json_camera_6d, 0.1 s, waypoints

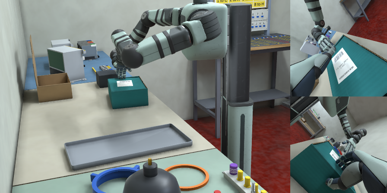R -115 -95 1880, 14 95 -26, 12 -28 -95, 45, tips 13 10 104, 18 67 105, 4 68 105, -10 65 102. L -96 -76 1714, 5 95 30, 21 28 -94, 24, tips 47 -87 62, 23 -121 81, 3 -126 89, -15 -122 82. Base. Camera 537, -5 -95 -29
{"right": {"position": [-0.115, -0.095, 1.880], "rotation": [0.982, -0.105, 0.155, 0.120, -0.282, -0.952], "gripper": 0.045, "thumb": [0.013, 0.010, 0.104], "index": [0.018, 0.067, 0.105], "middle": [0.004, 0.068, 0.105], "ring": [-0.010, 0.065, 0.102]}, "left": {"position": [-0.096, -0.076, 1.714], "rotation": [0.977, -0.105, 0.184, 0.207, 0.283, -0.937], "gripper": 0.024, "thumb": [0.047, -0.087, 0.062], "index": [0.023, -0.121, 0.081], "middle": [0.003, -0.126, 0.089], "ring": [-0.015, -0.122, 0.082]}, "base": [0.000, 0.000, 0.000]}

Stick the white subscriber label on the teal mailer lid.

{"right": {"position": [-0.116, -0.113, 1.882], "rotation": [0.982, -0.108, 0.153, 0.118, -0.278, -0.953], "gripper": 0.044, "thumb": [0.013, 0.010, 0.104], "index": [0.018, 0.067, 0.105], "middle": [0.003, 0.066, 0.105], "ring": [-0.011, 0.064, 0.102]}, "left": {"position": [-0.090, -0.081, 1.684], "rotation": [0.977, -0.108, 0.183, 0.207, 0.278, -0.938], "gripper": 0.024, "thumb": [0.046, -0.088, 0.062], "index": [0.023, -0.121, 0.081], "middle": [0.003, -0.128, 0.087], "ring": [-0.015, -0.121, 0.082]}, "base": [0.000, 0.000, 0.000]}
